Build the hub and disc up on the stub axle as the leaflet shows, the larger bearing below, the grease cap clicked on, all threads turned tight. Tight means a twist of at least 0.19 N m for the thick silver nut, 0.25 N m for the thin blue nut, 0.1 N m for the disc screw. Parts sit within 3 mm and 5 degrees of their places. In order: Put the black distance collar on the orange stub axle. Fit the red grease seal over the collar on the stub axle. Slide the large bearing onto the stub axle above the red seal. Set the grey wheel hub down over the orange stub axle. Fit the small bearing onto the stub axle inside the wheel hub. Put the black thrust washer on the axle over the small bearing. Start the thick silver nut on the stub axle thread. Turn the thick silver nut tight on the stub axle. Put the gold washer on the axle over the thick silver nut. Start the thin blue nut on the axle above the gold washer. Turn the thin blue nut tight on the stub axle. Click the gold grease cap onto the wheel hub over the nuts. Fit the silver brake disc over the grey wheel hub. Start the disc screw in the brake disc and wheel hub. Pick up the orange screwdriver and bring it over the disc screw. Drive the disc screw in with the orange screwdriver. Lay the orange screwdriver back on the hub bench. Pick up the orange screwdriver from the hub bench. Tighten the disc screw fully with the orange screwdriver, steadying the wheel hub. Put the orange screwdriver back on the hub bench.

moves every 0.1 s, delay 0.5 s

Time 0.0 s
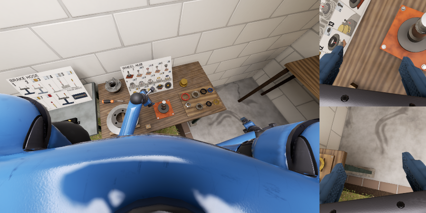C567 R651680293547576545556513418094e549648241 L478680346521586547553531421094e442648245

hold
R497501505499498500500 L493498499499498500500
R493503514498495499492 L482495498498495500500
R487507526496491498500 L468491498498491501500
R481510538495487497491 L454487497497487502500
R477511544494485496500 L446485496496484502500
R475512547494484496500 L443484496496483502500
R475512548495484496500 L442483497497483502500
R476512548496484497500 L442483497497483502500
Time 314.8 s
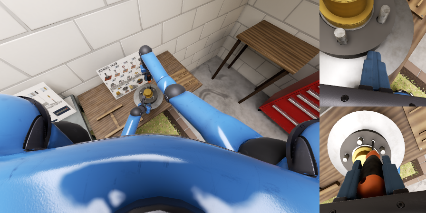C567 R478666381499600499597501525033e515604311 L477704344529575559590499457000e439646233

L500500500
hold
R500503500500503500500 L500499500500500500515
R500503500500523500500 L500493497
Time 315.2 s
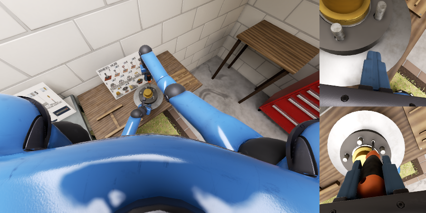C567 R478666381499600499597501525033e515604311 L478704341529575560590500457000e438646231

R501503500500544500500 L499486494500500500522
R501503500500552500500 L494482499502498500500
R500503500500554500500 L488481506503496499520
R500503500500555499500 L483483512504496498500
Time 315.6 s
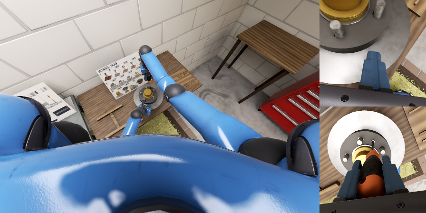C567 R478666381499600499597501523033e515604311 L478704341529574560590500457000e437646230

R500503500500555500500 L481485516504496498500
R501503500500555500500 L482488517504495498500
R500503500500555500500 L485491516504496499500
R500503500500555500500 L492498513503497499500
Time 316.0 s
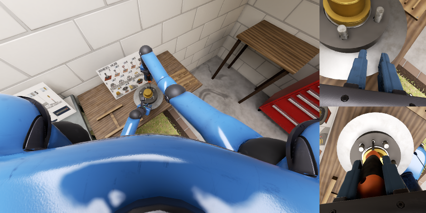C567 R478666381499600500588501452033e516605311 L475697340528573563591500459030e437645227

R500503500500555500500 L498504511
R500503500500555500500 L501508510
R500503500500555499500 L502508509
R500503500500555500500 L503508507
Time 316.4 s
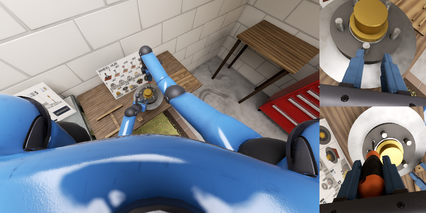C567 R478666381500600500524500403033e515606310 L467691347526568569594500465030e441645228

R500503500501555500500 L503508506
R500503500500555500500 L501505504
R500503500500555500500
R500503500500555500500
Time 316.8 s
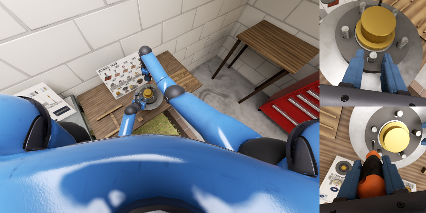C567 R478666381500600501453501412033e515606310 L467693351525567570594500466030e441646231

R500503500500555500500
R500503500500555500500
R500503500500555500500
R500503500500554500500
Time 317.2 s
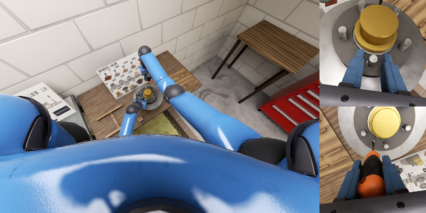C567 R478666381501600500401501486033e515605311 L468696353525567570594500466030e441647234

R500503500500555500500
R500503500500555500500
R500503500500555500500
R500503500500555500500
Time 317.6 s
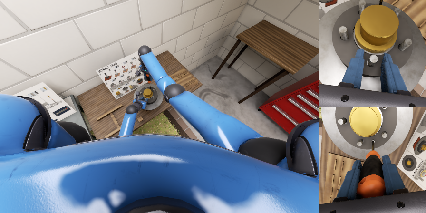C567 R478666381501600499417501556033e515604311 L468696353525567570594500466030e441647234

R500503500500555500500
R500503500500555500500
R500503500500551500500
R500503500500532500500
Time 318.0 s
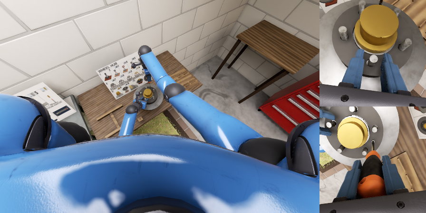C567 R478666381501600499495501600033e515604311 L468696353525567570594500466030e441647234

hold
R500503500500502500500
hold
hold
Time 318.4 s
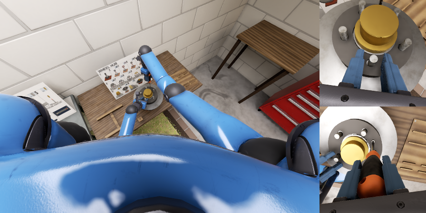C567 R478666381500600499569501572033e515604311 L468696353525567570594500466030e441647234

hold
hold
L500500501
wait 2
R501497500500498500500 L500501501500500500470
R500491500501491500500
R500491501500472500500
R500495500500453500500
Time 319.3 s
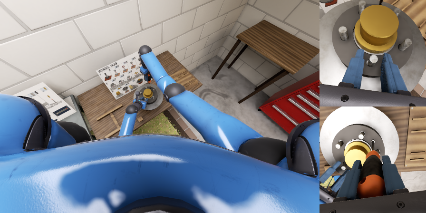C567 R478666381500600499576501565033e515604311 L468696353525567570594500466030e441647234

R500498499500445501500
R499500499500444501500
R499500500500444500500
R500499500500444500500
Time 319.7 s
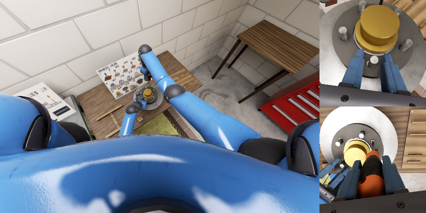C567 R478664381500600499560501580033e515604310 L468696353525567570594500466019e442647234

R500499499500443500500
R500500499500443500500
R500500499500443500500
R500499500500444500500
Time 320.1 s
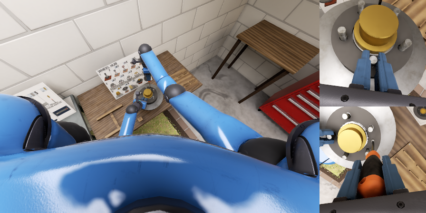C567 R478663381500600499480501598033e515605311 L468696353525567570594500466013e441647234

R500499500500444500500
R499500499500444500500
R500500499500443500500
R500500500500443500500
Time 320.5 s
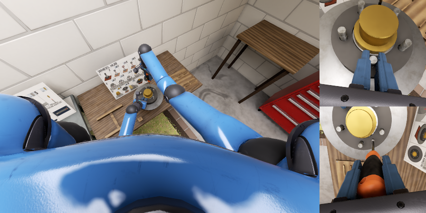C567 R478663381500600500412500547033e515605310 L468696353525567570594500466013e441647234

R500500500500444500500
R500500500500444500500
R500500500500443500500
R500500500500443500500
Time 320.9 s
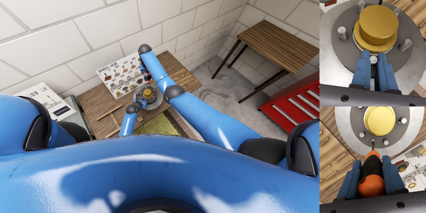C567 R478663381500600500403500474033e515605310 L468696353525567570594500466013e441647234

R499500500500443500500
R499500500500444500500
R499500500500444500500
R500500500500447500500
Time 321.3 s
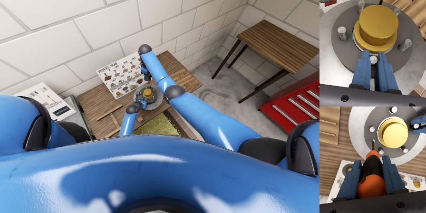C567 R478664381500600500467500405033e515606310 L468696353525567570594500466013e441647234

R500500500500467500500
R500500500500489500500
hold
hold
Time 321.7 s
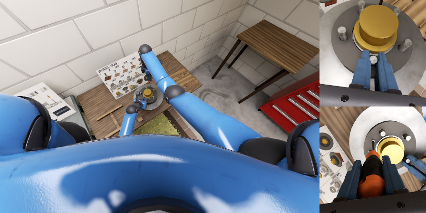C567 R478664381500600500551500414033e515605310 L468696353525567570594500466013e441647234

hold
hold
R499499498
hold
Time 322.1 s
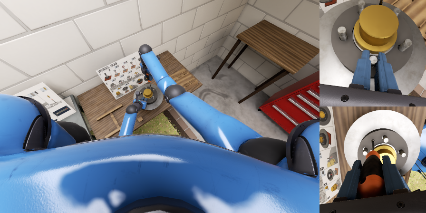C567 R478664381500600500574500433033e515605310 L468696353525567570594500466013e441647234

R500499498
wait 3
R500501502500499501500
R500502503
hold
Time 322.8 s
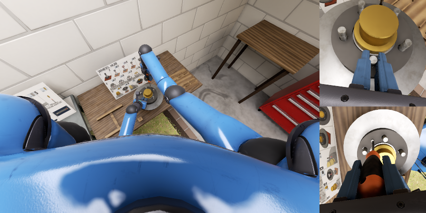C567 R478664380500600500574500433033e515606310 L468696353525567570594500466013e441647234

R500500500
R500503499
R500506499500504500500
R500505500500524500500
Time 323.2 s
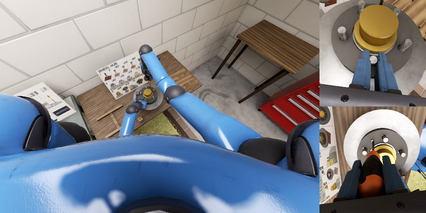C567 R478664381499600500574501433033e516606310 L468696353525567570594500466013e441647234

R500503500500546500500
R500502500501556499500
R500502500501558499500
R500502501501558500500
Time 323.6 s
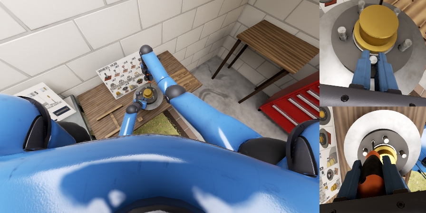C567 R478666381498600500573501431033e516606310 L468696353525567570594500466013e441647234

R500502501501557500500
R500502501501558499500
R500502501501558499500
R500502501501558499500
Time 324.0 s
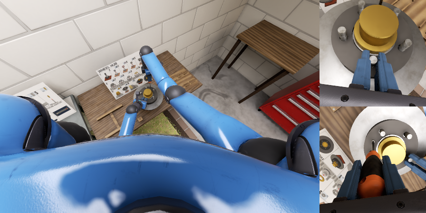C567 R478666381499600500504501400033e516606310 L468696353525567570594500466013e441647234

R500502501501558499500
R500502502501558499500
R500502502501558499500
R501502501502558499500
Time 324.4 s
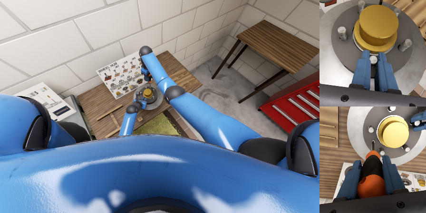C567 R478666381500600500426500433033e515606310 L468696354525567570594500466013e441647234

R501502501502558499500
R501502502501558499500
R501502502501558499500
R501502501501558498500
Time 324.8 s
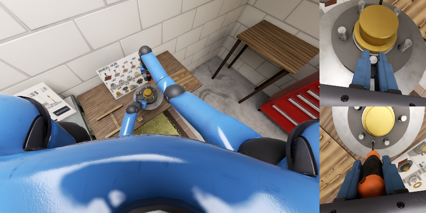C567 R478666381500600499401501515033e515604311 L468696354525567570594500466013e441647234

R501502501501557498500
R501502501501557499500
R501502501501558499500
R501502501501558499500
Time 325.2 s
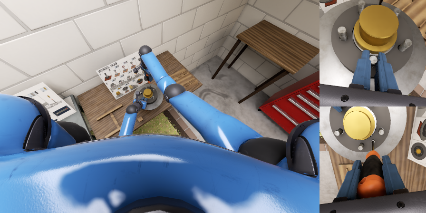C567 R478666381500600499449501586033e515604311 L468696353525567570594500466013e441647234

R501502501500554499500
R501502501500534499500
hold
R500502500501502499500
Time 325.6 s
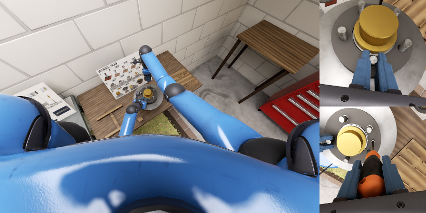C567 R478666381500600498522502598033e515604311 L468696353525567570594500466013e441647234

hold
R500501500
R499497500501497498500
R498492499501491498500
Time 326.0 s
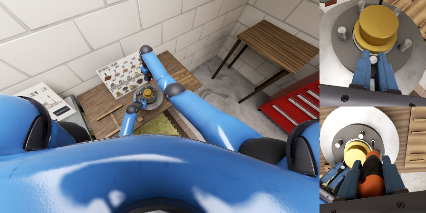C567 R478666381499600498575502566033e515603312 L468696353525567570594500466013e441647234

R499492500501474498500
R499496500500456499500
R499499499499448500500
R499500499499446500500
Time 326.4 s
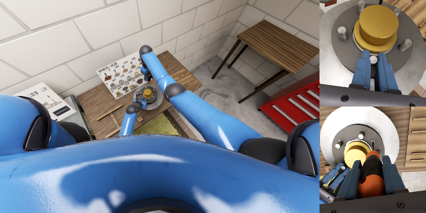C567 R478666381500600498574501567033e515604311 L468696353525567570594500466013e441647234

R499500500500447500500
R500500500500447500500
R500501499500447499500
R499501500500450499500
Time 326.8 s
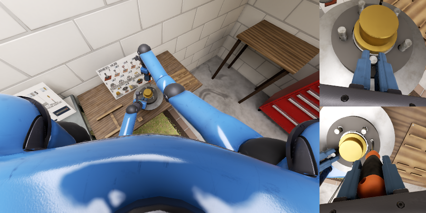C567 R478664381502600499526500597033e514604311 L468696353525567570594500466013e441647234

R499500500499469500500
R500500500499490500500
hold
hold
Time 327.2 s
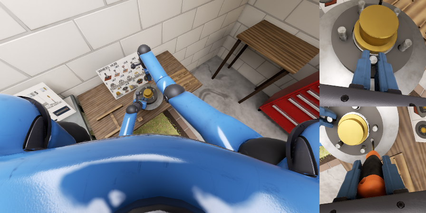C567 R478664381502600501456500590033e514604310 L468696353525567570594500466013e441647234

R499500499500500501500
hold
R499501499
hold
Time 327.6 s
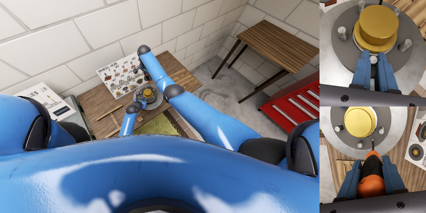C567 R478665381502600501426501567033e514604310 L468696353525567570594500466013e441647234

R499503500
R500505500500503500500
R500505500500517500500
R500505500500533500500
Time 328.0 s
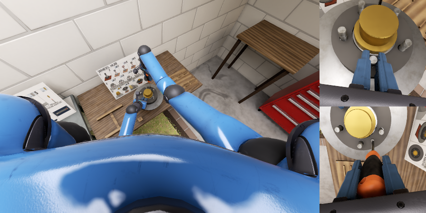C567 R477665381501600501426501567033e514605310 L468696353525567570594500466013e441647234

R500505500500540500500
R500505499500539500500
R500505499500524500500
R500505499500508500500
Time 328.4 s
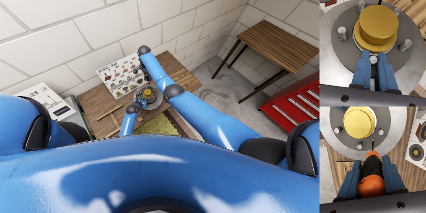C567 R477665381502600500434501575033e514604311 L468696354525567570594500466013e441647234

R500505499500502500500
hold
R500505499500502500500
R500505499500512500500
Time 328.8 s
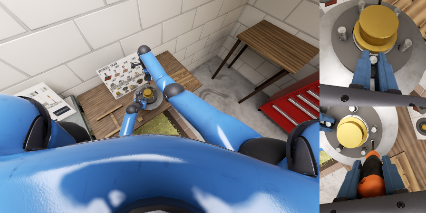C567 R477665381502600500478500597033e514603311 L468696354525567570594500466013e441647234

R500505499500520500500
R501505499500515500500
hold
hold
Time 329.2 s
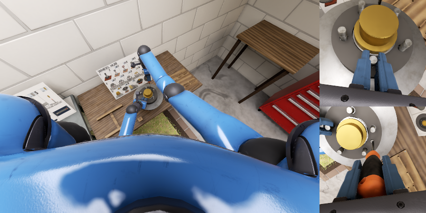C567 R477665381502600500480500598033e514603311 L468696354525567570594500466013e441647234

R500505499500512500500
R500505499500522500500
R501505499499516500500
R501505499499506500500
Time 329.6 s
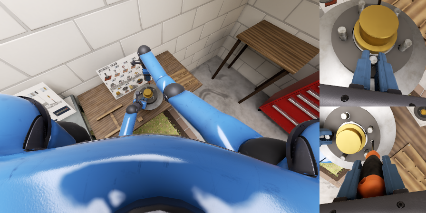C567 R477665381501600500500500600033e514604311 L468696354525567570594500466013e441647234

hold
hold
R500505498500512500500
R500505498500521500500
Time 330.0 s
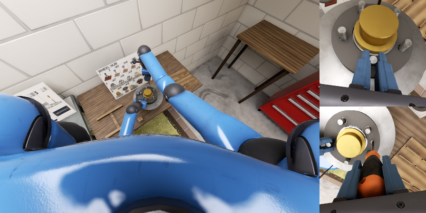C567 R477665381501600500519500598033e514604311 L468696354525567570594500466013e441647234

R501505499499515500500
R501505499499506500500
hold
hold
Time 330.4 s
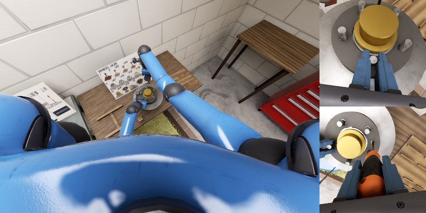C567 R477665381501600500528500596033e514604311 L468696354525567570594500466013e441647234

R500505498499512500500
R500505499499522500500
R501505499500516500500
hold
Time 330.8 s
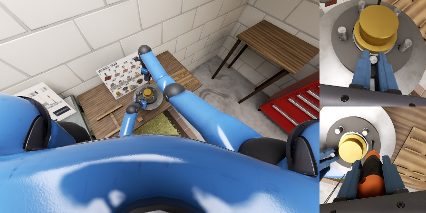C567 R477665381500600500541500591033e514603311 L468696353525567570594500466013e441647234

hold
hold
R500498499
R500492499499497499500
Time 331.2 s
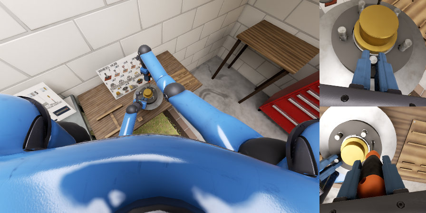C567 R477665382500600499557501582033e514603312 L468696354525567570594500466013e441647234

R500491500500480499500
R500496499500462500500
R500500499500454500500
R499499500500453500500
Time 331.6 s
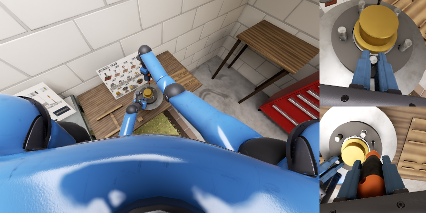C567 R477665381500600499559500581033e515604311 L468696353525567570594500466013e441647234

R499500500500452500500
R500500500500452500500
R500501499500453499500
R500501499500456499500
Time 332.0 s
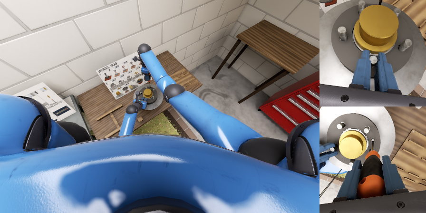C567 R477663381501600499523500597033e514604311 L468696353525567570594500466013e441647234

R499501500500472500500
hold
hold
hold
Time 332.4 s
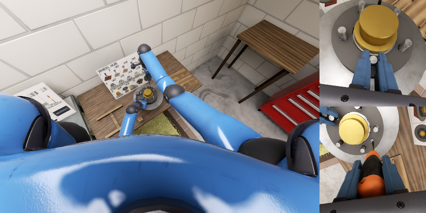C567 R477663381501600501445500583033e514605310 L468696353525567570594500466013e441647234

R500500498500510500500
R501502497500520500500
R500503498500521499500
R500503499500518500500
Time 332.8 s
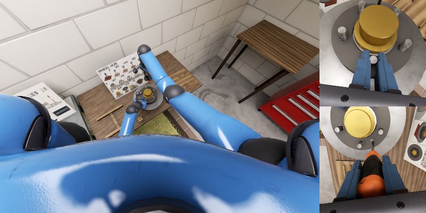C567 R477664381501600501426500567033e514605310 L468696353525567570594500466013e441647234

R499504500500510500500
R500506500500506500500
R500504500500516500500
R500502499500526500500
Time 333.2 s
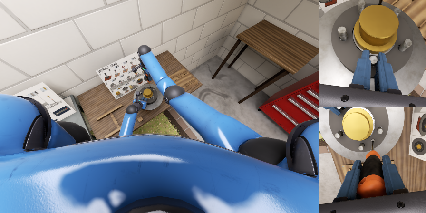C567 R478665380502600500443501582033e514606310 L468696353525567570594500466013e441647234

R500502499500520500500
hold
hold
hold
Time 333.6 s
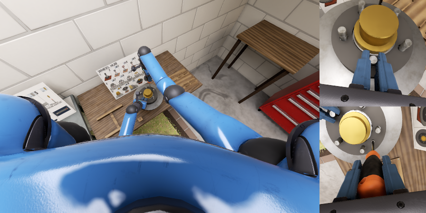C567 R477666381501600500460500592033e514605310 L468696353525567570594500466013e441647234

R500502500499509500500
R500502500499516500500
R500502499500512500500
hold
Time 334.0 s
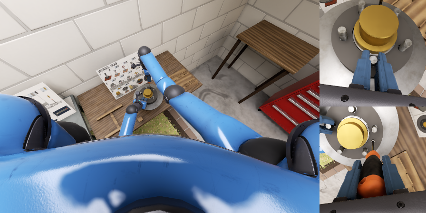C567 R477666380501600500477500597033e514605310 L468696353525567570594500466013e441647234

hold
R500502499499510500500
R500502499499517500500
R500502499499512500500
